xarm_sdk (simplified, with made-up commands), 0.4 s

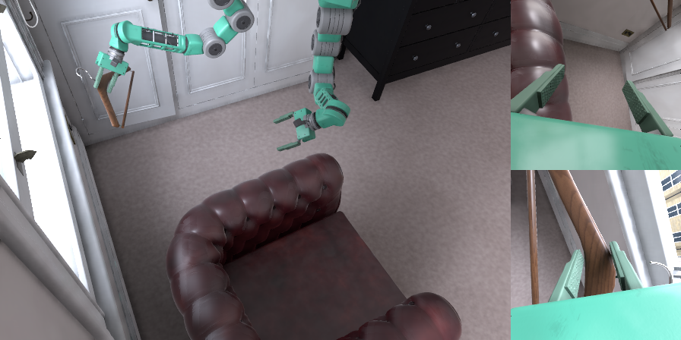R 429 -563 461, 71 -15 -69, 48 -62 63, 45. L 374 173 452, 17 -76 -62, -84 -44 30, 104. Base. Camera 1425 418 1661, -57 -18 -80, -35 94 4
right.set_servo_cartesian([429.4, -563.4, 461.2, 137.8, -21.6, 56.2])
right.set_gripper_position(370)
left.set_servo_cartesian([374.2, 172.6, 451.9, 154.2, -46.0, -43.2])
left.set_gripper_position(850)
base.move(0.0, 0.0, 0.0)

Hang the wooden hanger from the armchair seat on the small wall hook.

right.set_servo_cartesian([407.7, -606.6, 470.7, 131.2, -18.8, 60.8])
right.set_gripper_position(292)
left.set_servo_cartesian([374.2, 172.2, 451.8, 154.2, -46.1, -43.2])
base.move(0.1, 0.2, 0.0)
